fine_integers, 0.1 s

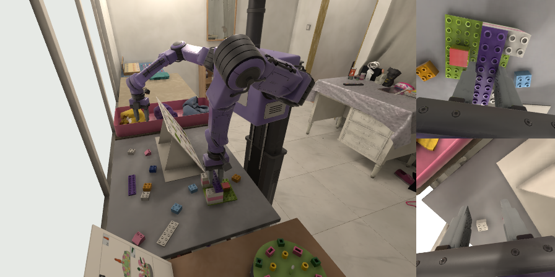R 441 -420 153, 0 0 -100, -82 58 0, 47. L 285 135 77, 1 0 -100, 97 -26 1, 31. Base. Camera 615 673 667, -41 -75 -53, -88 48 0
44059,-42032,15331,14463,-27887,52,4703,28513,13478,7715,24889,19116,95,3071,0,0,0

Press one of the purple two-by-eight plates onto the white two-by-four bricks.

44744,-40543,16512,12983,-28604,48,4403,28522,13464,7807,24890,19116,97,4571,2,0,2
